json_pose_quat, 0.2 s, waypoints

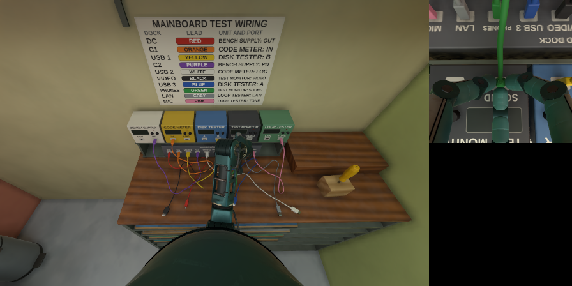R 609 -100 159, 82 1 -58, 28 87 41, 8, tips 0 -15 152, 13 8 152, -6 4 150. Base. Head 0 50. Camera 107 0 748, 64 0 -77, 0 -100 0
{"arm": {"position": [0.609, -0.100, 0.159], "rotation": [0.443, 0.228, 0.858, 0.122], "gripper": 0.008, "thumb": [0.000, -0.015, 0.152], "index": [0.013, 0.008, 0.152], "middle": [-0.006, 0.004, 0.150]}, "base": [0.000, 0.000, 0.000], "head": [0.001, 0.873]}

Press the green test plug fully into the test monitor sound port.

{"arm": {"position": [0.595, -0.101, 0.159], "rotation": [0.441, 0.232, 0.857, 0.128], "gripper": 0.016, "thumb": [0.000, -0.018, 0.151], "index": [0.015, 0.008, 0.151], "middle": [-0.013, 0.008, 0.151]}, "base": [0.001, 0.000, 0.000], "head": [-0.004, 0.859]}
